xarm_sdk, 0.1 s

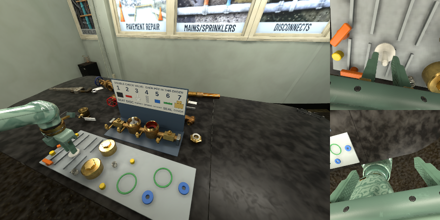R 339 -285 408, 0 -1 -100, -25 -97 0, 110. L 492 461 48, -1 0 -100, -22 -98 0, 26. Base. Head 6 36. Camera 216 9 499, 80 8 -59, 10 -100 0
right.set_servo_cartesian([339.2, -284.9, 407.6, 179.7, -0.2, -14.7])
right.set_gripper_position(850)
left.set_servo_cartesian([491.9, 460.6, 47.8, 180.0, 0.6, -12.6])
left.set_gripper_position(204)
base.move(0.0, 0.0, 0.0)
head.move(5.7, 36.0)

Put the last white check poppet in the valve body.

right.set_servo_cartesian([339.3, -285.2, 407.5, 179.7, -0.2, -14.7])
left.set_servo_cartesian([492.2, 460.7, 48.4, 180.0, 0.6, -12.6])
left.set_gripper_position(50)
base.move(0.1, -0.1, 0.0)
